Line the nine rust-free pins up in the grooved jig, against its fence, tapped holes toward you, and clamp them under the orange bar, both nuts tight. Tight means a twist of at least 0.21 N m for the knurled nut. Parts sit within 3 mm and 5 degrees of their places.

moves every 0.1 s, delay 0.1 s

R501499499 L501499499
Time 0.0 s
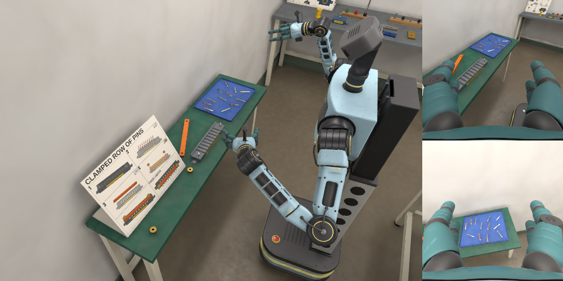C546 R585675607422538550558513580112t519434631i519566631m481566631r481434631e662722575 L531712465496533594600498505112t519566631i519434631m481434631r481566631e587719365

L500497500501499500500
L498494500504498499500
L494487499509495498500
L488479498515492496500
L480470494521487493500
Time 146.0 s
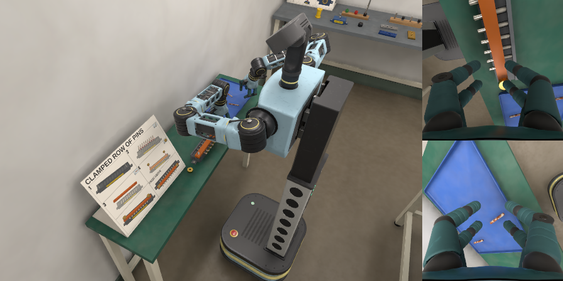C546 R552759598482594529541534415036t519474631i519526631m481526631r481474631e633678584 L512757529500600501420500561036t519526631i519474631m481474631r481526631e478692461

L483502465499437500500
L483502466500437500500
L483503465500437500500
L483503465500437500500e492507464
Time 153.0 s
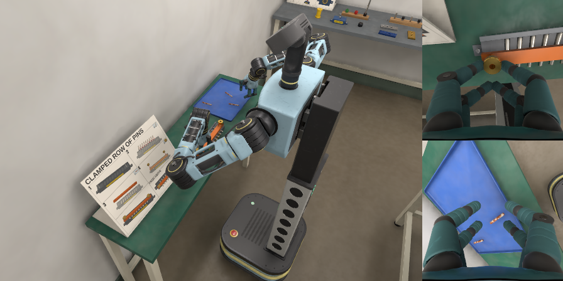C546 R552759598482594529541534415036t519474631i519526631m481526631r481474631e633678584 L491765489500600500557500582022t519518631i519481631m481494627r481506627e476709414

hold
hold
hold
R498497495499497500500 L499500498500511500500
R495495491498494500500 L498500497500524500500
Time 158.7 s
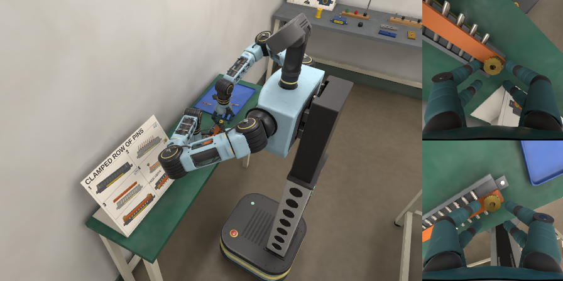C546 R517763539500600500584500554036t519474631i519526631m481526631r481474631e569679587 L483766490500600500523500403035t519525631i519474631m481475631r481525631e470698417

R501502500 L509499490500419500500e506510490
R501502500 L511500492500419500500e506511492
R501502500 L512500494500420500500
R501502500 L513500497500420501500
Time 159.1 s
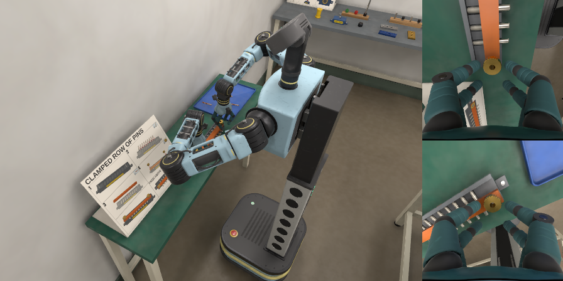C546 R517764539500600500584500554036t519474631i519526631m481526631r481474631e569679587 L485765488500600500590500456035t519525631i519474631m481475631r481525631e472700413

R501502500 L513499500500420500500
R501502500 L513499503500420500500
R501502499 L512499505500419500500e507516506
R500502499 L511500506500423500500e507515508
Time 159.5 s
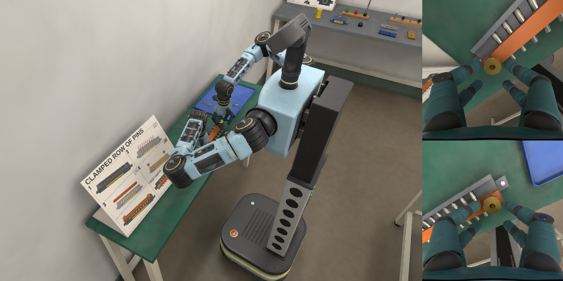C546 R517765540500600500584500554036t519474631i519526631m481526631r481474631e569679587 L489765488500600500586500550035t519525631i519474631m481475631r481525631e475707413

L508500505500444500500
R501501500 L505500503500468500500
hold
hold
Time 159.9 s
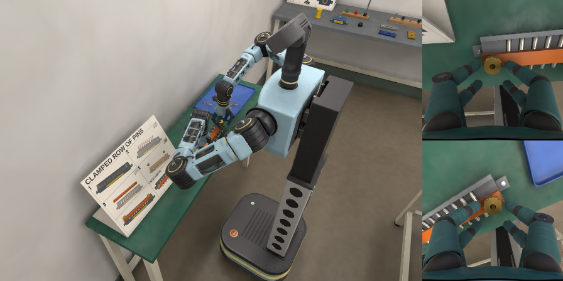C546 R517765539500600500584500554036t519474631i519526631m481526631r481474631e569680587 L491765489500600500554500584035t519525631i519474631m481475631r481525631e476709414

hold
hold
Rt500506500i500495501m500495501r500505501 Lt500494500i500506500m500506500r500495500
R500499499500501500500t500512500i500489501m500489501r500511501 L500499499500501500500t500488500i500512500m500512500r500489500
R500499499500502500500t500512500i500488500m500488500r500511500 L500499499500502500500t500488500i500512500m500512500r500489500
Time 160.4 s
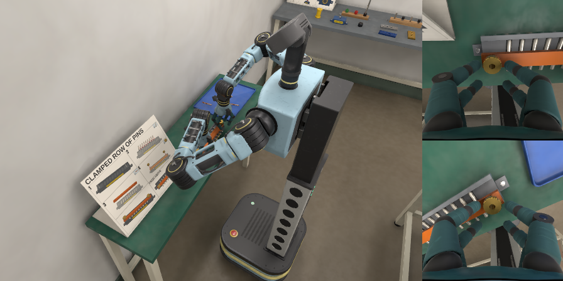C546 R517765540500600500584500554034t519475631i519526631m481526631r481475631e569680587 L491765489500600500552500585033t519524631i519475631m481475631r481525631e476709414

R500499499500505500500t500506500i500488500m500488500r500512500 L500499499500505500500t500495500i500506500m500511500r500489500
R500500499500511500500t500504498i500493497m500495498r500504498 L500500498500512500500t500495498i500507497m500504498r500497499
R498500499500520500500t500509495i500486493m500491495r500509495 L498500497500522500500t500491495i500515494m500508495r500492496
R495500498500535500500t500514493i500480490m500488492r500512492 L496500495500539500500t500486494i500521491m500513493r500488493
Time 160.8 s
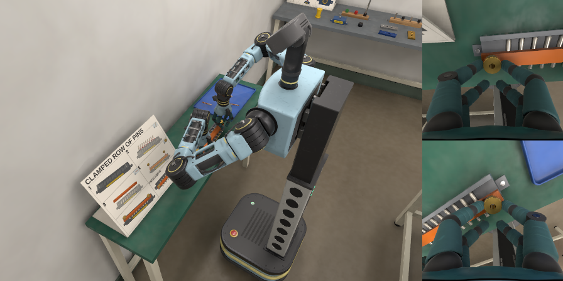C546 R517765539500600500587500550023t519481632i519520633m481513631r481487631e569680587 L491765489500600500556500583024t519519632i519479632m481488631r481513631e476709414

R493500498500550500500i500481492m500489494r500511494 L493500494500555501500m500511494
R491499499500562500500t500516495i500479492m500491496r500509496e494506496 L491499494500567501500t500485495i500522491m500509496r500491496
R490499500500569500500t500515495r500507498e495506497 L490499496500572500500r500493497e492483497
R490499502501573500500e496506497 L489499498500574500500e492483499
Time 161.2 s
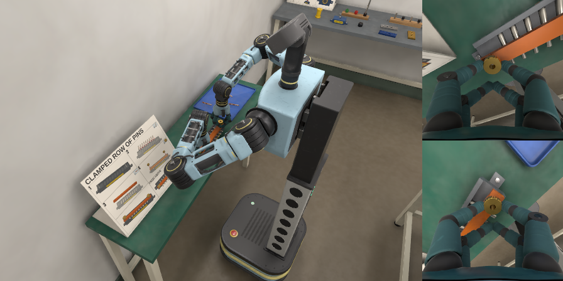C546 R515766539500600500600500506021t518482631i519519631m481506626r481494626e568682586 L489766487500600500589500545022t519519631i519480631m481495626r481507627e475706413

R491499505501574500500e498507498 L488499500500575500500e492484501
R492499507501575501500e501507499 L489499503500575500500e493486504
R494499508500575501500e502507500 L490499505500575500500e494489506
R496499509500575501500 L491499508500575500500e494489509
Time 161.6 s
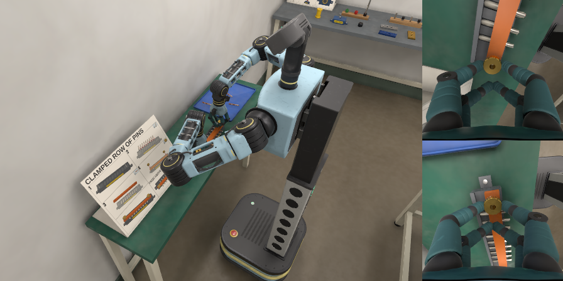C546 R511766540500600500567500426021t518482631i519519631m481506627r481494627e567684586 L485766487500600500590500457022t519518631i519480631m481495627r481507627e472700413

R498499510500574500500 L493500509500575500500e494490511
R500499511500574500500 L495499511501575500500e494490512
R502499511500575500500 L497499512501575500500e494490514
R505499510500575500500 L500499512500575500500
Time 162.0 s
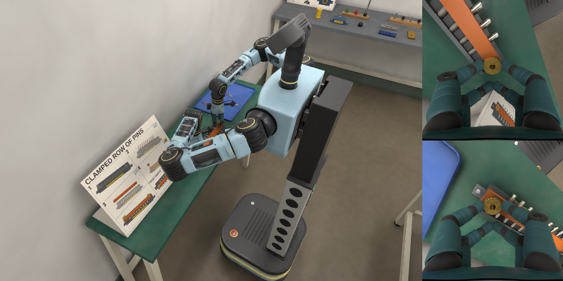C546 R510766544500600500493500400021t518482631i519519631m481506627r481494627e570686586 L482766490500600500530500405022t519518631i519481631m481495627r481507627e470697416

R507499509500575500500 L503499512500575500500
R509499508500574500500 L505499512500575500500
R510499506500575500500 L507499511500575500500
R511499504500575500500e511506503 L510499509500575500500
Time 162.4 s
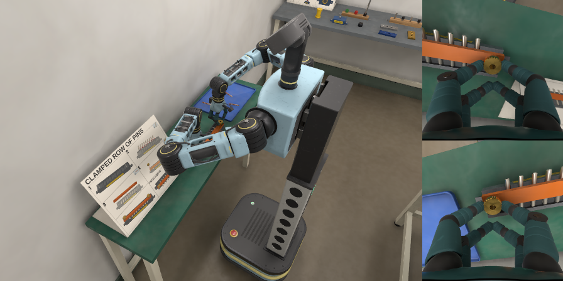C546 R512766547500600500422500437021t518482631i519519631m481506627r481494627e574689588 L483766494500600500451500413022t519519631i519481631m481495627r481507627e469695421

R512499502500575500500e511505503 L511499507500575500500
R512499499500574500500e510506502 L512499505500575500500
R512499497500574500500e510507502 L513500502500575500500
R511499495500574500500e509508501 L514499500500575499500
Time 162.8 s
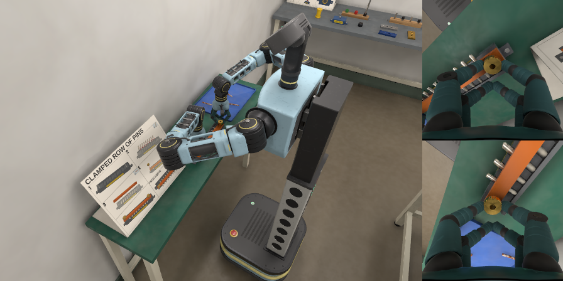C546 R515766548500600500400500503021t518482631i519519631m481506627r481494627e577690588 L485766496500600500406500467022t519519631i519481631m481495627r481507627e468693423

R510499493500575500500e507509500 L513499497500575499500
R509499491500575500500e505509499 L512499495500575499500
R507499489500575500500 L511499493500575500500
R505499488501575500500 L509500491500575500500e497487499
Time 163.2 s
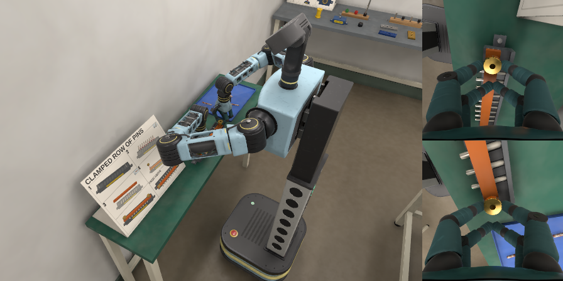C546 R519766546500600500441501581021t518482631i519519631m481506627r481494627e580694588 L490766496500600500416500555022t519518631i519481631m481495627r481507627e467690425

R503499488501575500500 L508500489500575500500
R501500488500575500500 L505499488500575500500
R499500488500571501500 L503499488500571500500
R499499491500552501500e497508496 L502499491500552500500
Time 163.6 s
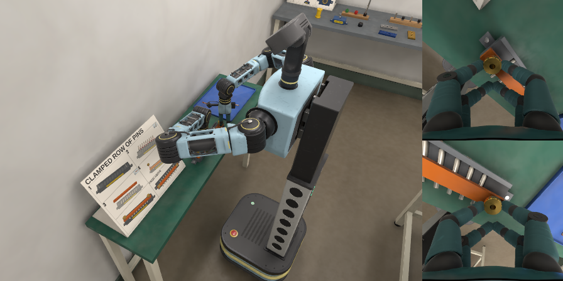C546 R519766543501600500509500600021t518482631i519519631m481506627r481494627e580697587 L492766493500600500473500596022t519518631i519480631m481495627r481507627e467687425

L501499494500530500500
R500499498500513500500i499479492
Ri499479492
Ri499479492
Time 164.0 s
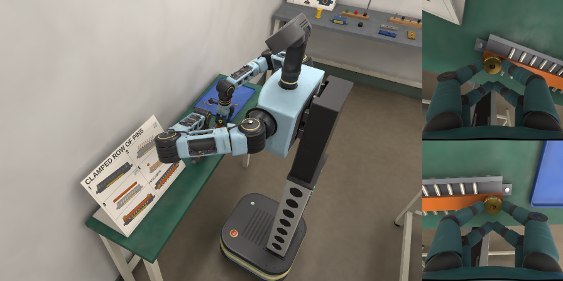C546 R519766541500600500551500586021t518482631i519519631m481506627r481494627e579699586 L492766491500600500518500598022t519518631i519481631m481495627r481507627e467685423

Ri499479492
Rt501511496i499484494m500495497r500505497 Lt500489496i500517494m500505498r500495498
R501499500500499500500t500504499i500494498m500498499r500502499 L501499500500499500500t500496499i500506498m500502499r500498499
R501499500500494500500t500499500i500501500m500501500r500499500 L501499500500494500500t500501500i500499500m500499500r500501500
